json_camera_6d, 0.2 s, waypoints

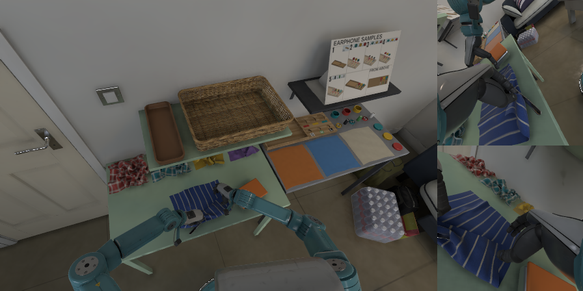R 3 261 1088, -24 58 78, -49 -76 42, 48, tips 15 15 124, 21 78 125, 4 78 125. L -106 360 1013, -3 56 83, -86 41 -31, 0, tips 14 -43 123, 20 -56 125, 3 -52 124. Base. Camera 1095, 6 -58 -81
{"right": {"position": [0.003, 0.261, 1.088], "rotation": [-0.839, 0.281, -0.466, -0.489, -0.764, 0.421], "gripper": 0.048, "thumb": [0.015, 0.015, 0.124], "index": [0.021, 0.078, 0.125], "middle": [0.004, 0.078, 0.125]}, "left": {"position": [-0.106, 0.360, 1.013], "rotation": [0.516, 0.717, -0.468, -0.856, 0.412, -0.312], "gripper": 0.000, "thumb": [0.014, -0.043, 0.123], "index": [0.020, -0.056, 0.125], "middle": [0.003, -0.052, 0.124]}, "base": [0.000, 0.000, 0.000]}

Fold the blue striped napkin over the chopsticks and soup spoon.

{"right": {"position": [-0.002, 0.256, 1.089], "rotation": [-0.803, 0.338, -0.491, -0.551, -0.736, 0.393], "gripper": 0.053, "thumb": [0.015, 0.014, 0.124], "index": [0.021, 0.081, 0.125], "middle": [0.004, 0.080, 0.125]}, "left": {"position": [-0.102, 0.368, 1.008], "rotation": [0.516, 0.717, -0.469, -0.856, 0.412, -0.312], "gripper": 0.000, "thumb": [0.018, -0.064, 0.114], "index": [0.020, -0.038, 0.117], "middle": [0.004, -0.046, 0.121]}, "base": [0.000, 0.000, 0.000]}
